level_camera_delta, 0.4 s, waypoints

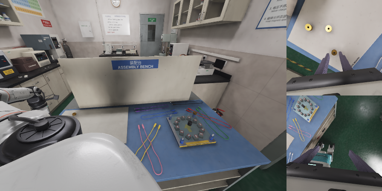R 311 49 -65, 0 100 0, 59 0 -81, 128. L -598 513 438, 0 100 0, 74 0 -67, 41. Base. Head 54 32. Camera 574, 0 53 85, 100 0 0

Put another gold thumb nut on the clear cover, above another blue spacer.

L500537501 B500500500
